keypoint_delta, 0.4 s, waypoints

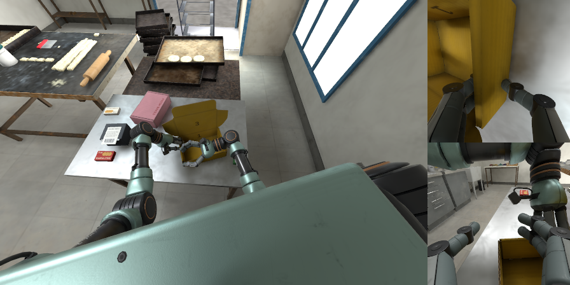R -136 612 283, -94 24 -25, -26 -1 97, 59, tips 0 -39 146, 12 38 147, -12 38 147. L -187 701 380, 51 85 14, -82 53 -24, 8, tips 0 12 144, 12 -13 146, -12 -13 146. Base. Camera 736, 0 86 51, 100 0 0

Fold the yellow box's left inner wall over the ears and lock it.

R491505491500485496497486495t500500500m500500500 L500502500507496501493504497t500496499i500507498m500507498
